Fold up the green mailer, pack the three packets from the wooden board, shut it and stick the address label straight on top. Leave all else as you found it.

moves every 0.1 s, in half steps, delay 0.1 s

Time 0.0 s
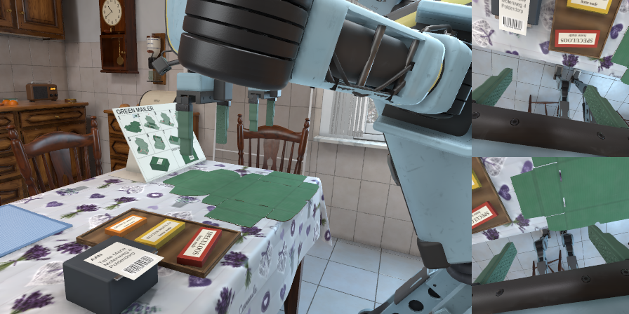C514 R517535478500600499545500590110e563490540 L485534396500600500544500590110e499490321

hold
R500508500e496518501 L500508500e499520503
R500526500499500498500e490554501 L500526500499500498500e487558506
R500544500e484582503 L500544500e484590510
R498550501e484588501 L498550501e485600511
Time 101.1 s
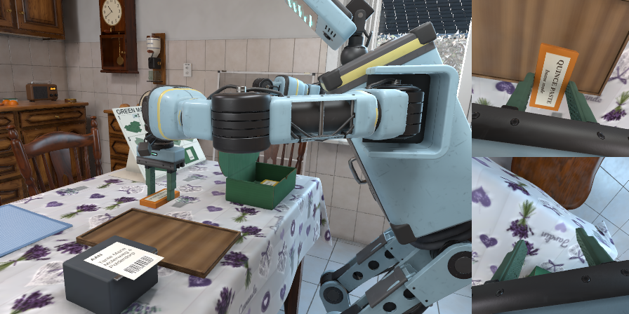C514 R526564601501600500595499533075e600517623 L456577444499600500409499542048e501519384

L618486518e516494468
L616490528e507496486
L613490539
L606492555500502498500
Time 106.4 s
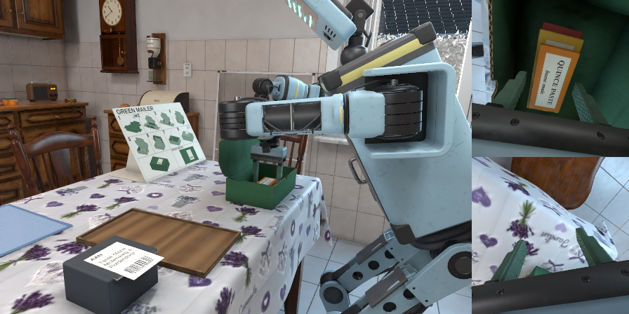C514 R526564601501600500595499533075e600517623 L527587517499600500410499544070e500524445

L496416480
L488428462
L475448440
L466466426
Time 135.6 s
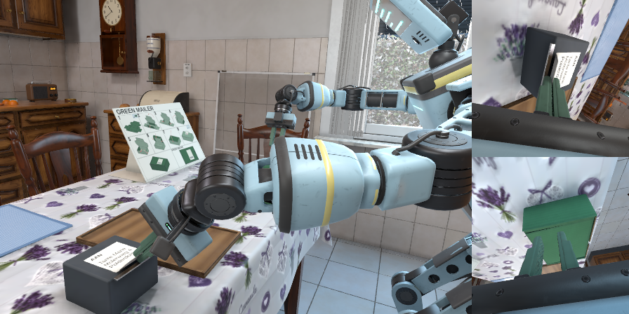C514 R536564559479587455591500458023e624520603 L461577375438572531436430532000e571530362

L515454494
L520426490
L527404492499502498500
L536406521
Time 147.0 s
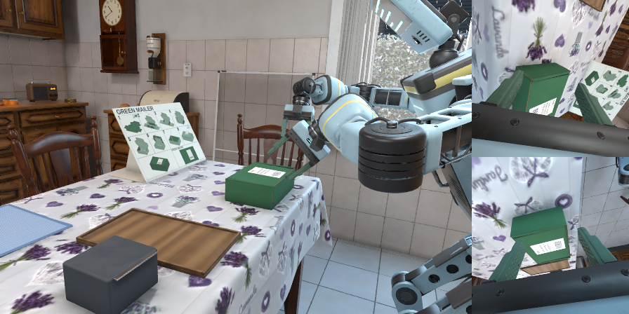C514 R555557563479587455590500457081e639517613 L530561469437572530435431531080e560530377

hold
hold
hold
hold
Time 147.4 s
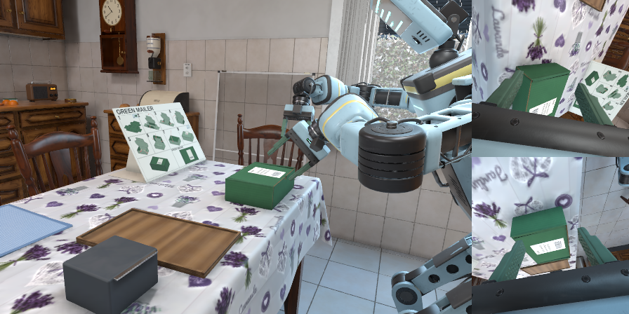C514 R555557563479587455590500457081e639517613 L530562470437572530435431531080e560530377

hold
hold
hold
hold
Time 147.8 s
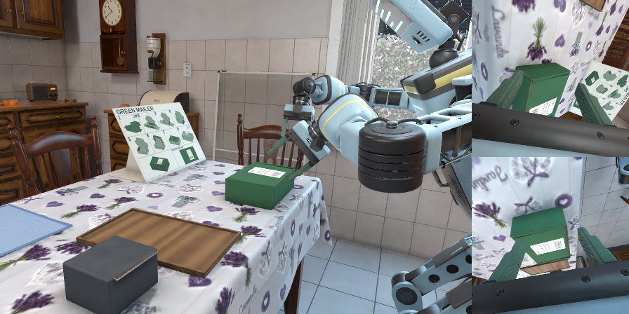C514 R555557563479587455590500457081e639517613 L530562470437572530435431531080e560530377

done
